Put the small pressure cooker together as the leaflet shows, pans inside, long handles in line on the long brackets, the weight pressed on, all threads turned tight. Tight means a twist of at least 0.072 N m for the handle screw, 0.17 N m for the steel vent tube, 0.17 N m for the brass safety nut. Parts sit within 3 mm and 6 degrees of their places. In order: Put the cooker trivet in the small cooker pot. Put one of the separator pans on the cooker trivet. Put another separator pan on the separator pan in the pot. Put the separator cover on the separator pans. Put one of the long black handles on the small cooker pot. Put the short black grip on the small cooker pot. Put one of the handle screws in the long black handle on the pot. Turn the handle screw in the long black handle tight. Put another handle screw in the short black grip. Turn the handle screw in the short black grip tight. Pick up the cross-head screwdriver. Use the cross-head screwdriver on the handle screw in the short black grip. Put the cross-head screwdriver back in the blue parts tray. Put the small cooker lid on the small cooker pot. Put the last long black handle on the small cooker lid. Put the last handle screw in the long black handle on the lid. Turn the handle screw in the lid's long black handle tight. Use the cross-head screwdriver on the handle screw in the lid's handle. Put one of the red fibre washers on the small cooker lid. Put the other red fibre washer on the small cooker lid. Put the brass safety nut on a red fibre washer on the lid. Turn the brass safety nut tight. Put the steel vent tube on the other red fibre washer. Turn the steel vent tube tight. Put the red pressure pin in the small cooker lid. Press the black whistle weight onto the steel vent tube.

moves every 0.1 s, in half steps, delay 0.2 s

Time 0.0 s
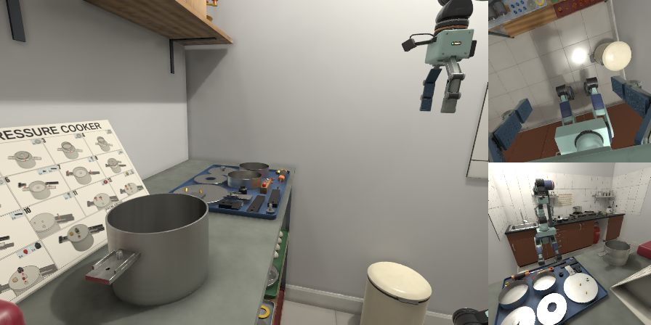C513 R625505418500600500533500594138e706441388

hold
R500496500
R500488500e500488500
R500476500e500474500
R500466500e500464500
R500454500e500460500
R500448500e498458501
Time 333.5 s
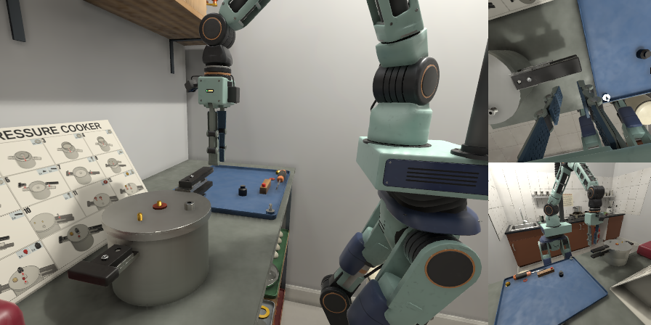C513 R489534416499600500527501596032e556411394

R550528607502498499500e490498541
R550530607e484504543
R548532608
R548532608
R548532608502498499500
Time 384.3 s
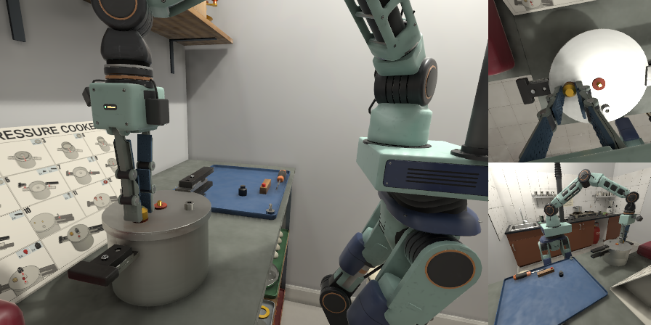C513 R460541350500600500547500589024e540438365

R498508501500560500500
R498508501500550500500
R500508500500548500500
R500508500500548500500
R500508500500548500500
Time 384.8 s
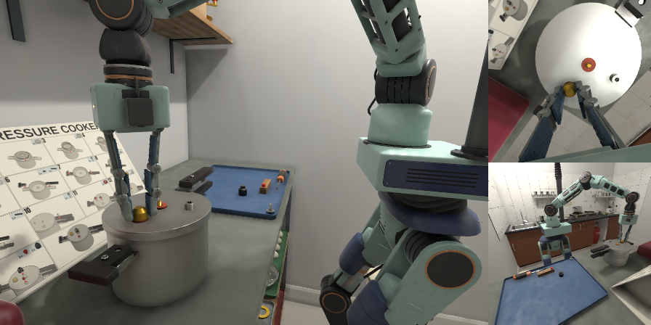C513 R460541350500600500587500550024e541440361

R500508500500550500500
R500508500500546500500
R501508502502528499500
hold
hold
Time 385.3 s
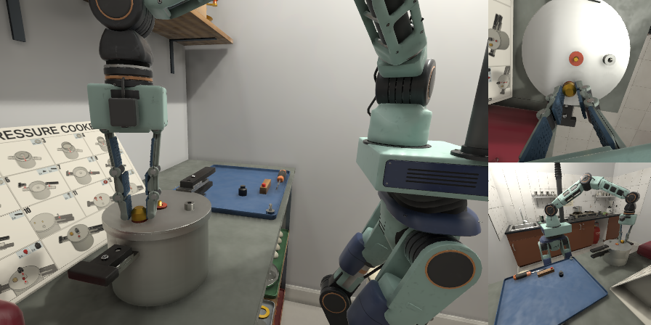C513 R460542349499600500600501510025e542442359

R501504502
R501502502500502500510
R501502502500500500509
hold
hold
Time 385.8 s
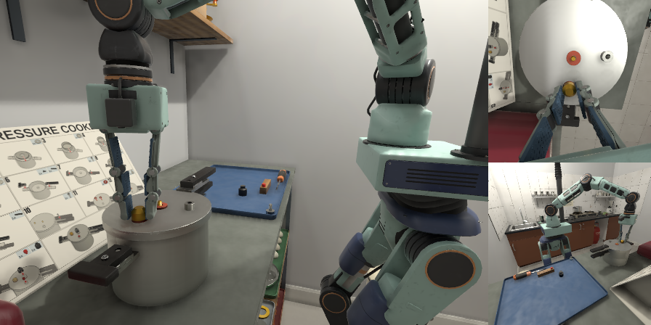C513 R460542350500600500600500508031e543442359

hold
hold
R500488500
R502476503
R518464522500504500500
R535462544500506500500e536454509
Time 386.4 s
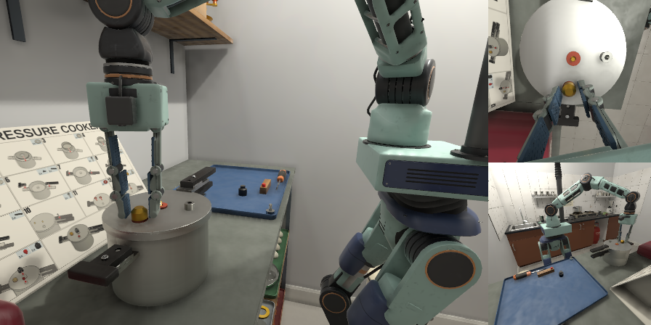C513 R461539350500600500600500508033e543440359

R556476571500508500500e545442515
R570496587500512500500e548438523
R576506596502512499500
R579510596502512499500
R579518596502512499500
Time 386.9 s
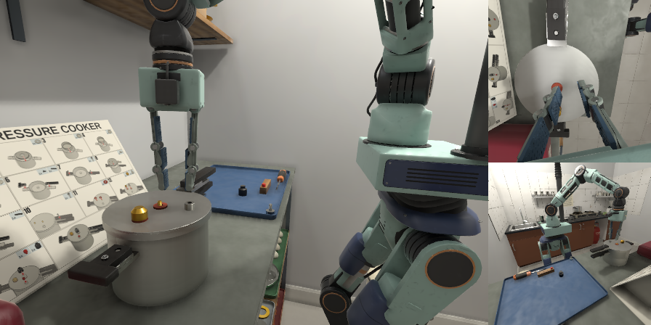C513 R479535372499600499600501498033e555425365

R579526596502514499500
R574538592501512497500
R574548592501512497500
R572550589502512499500e494490526
R572550586502512499500
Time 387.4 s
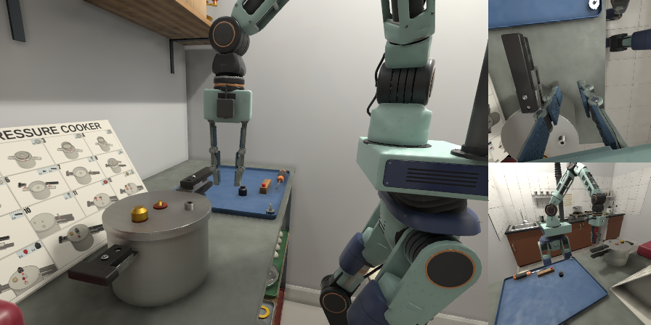C513 R498544395500600499599500487033e560415376

R573550588502512499500
R573550591502512499500
R570550587502510499500
R564546578502510499500
R544538552
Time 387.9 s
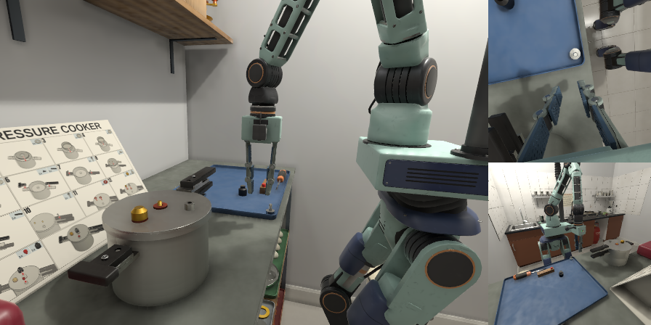C513 R520559421500600500597500476033e554414389

R523528526
R507518507500502500500
R501508502
R500502500
hold
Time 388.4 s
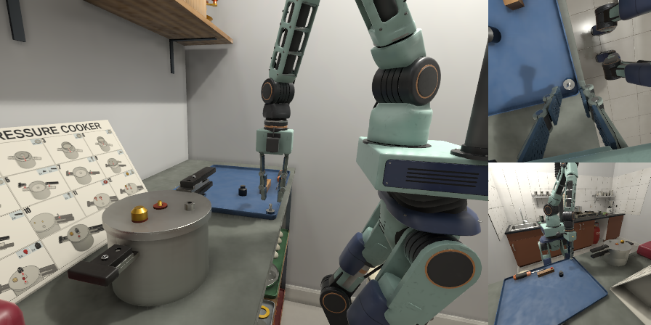C513 R524564426500600500596500473033e548415397

hold
R499510498502500499496
R497520495
R495528496
R497528499e474518511
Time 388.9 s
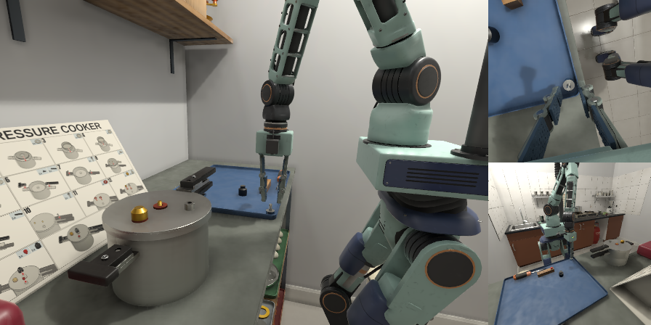C513 R524567425500600500596500473029e545417396

R500520500e482512510
R500508500e493504507
Re499500503
R500500500
hold
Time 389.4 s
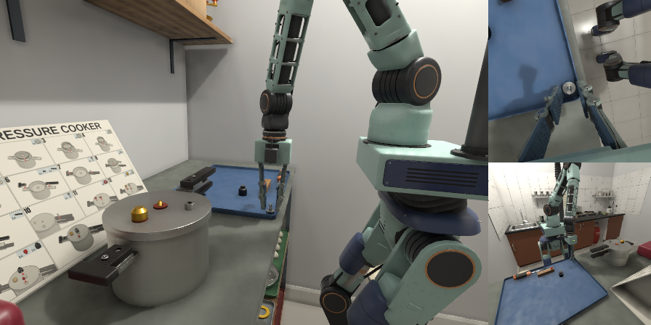C513 R524571425500600501596500473029e541420398

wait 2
R500504500498500501500
R498508501
R498508501
R500508500
R500510500
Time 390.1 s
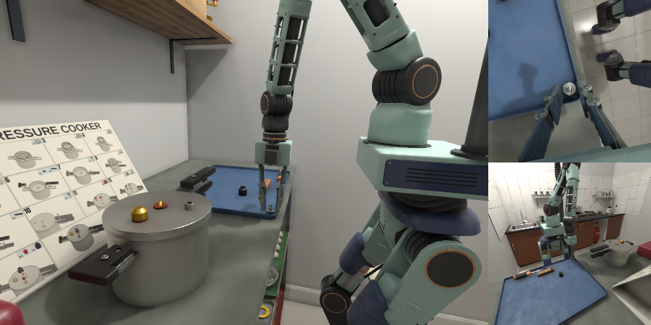C513 R524572425500600500596500473029e540420400

R500500500
hold
hold
hold
hold
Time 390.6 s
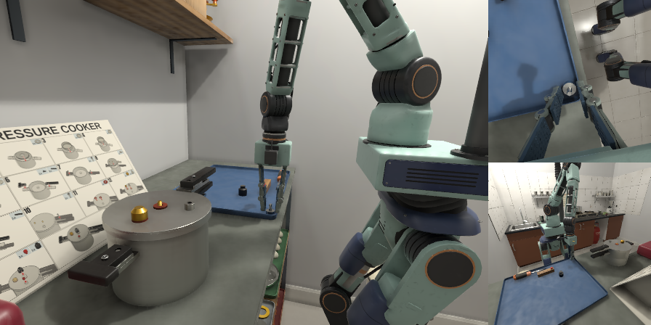C513 R524572425500600500596500473029e540420400

hold
R499498498
R499496498500500500471
R498496501
hold
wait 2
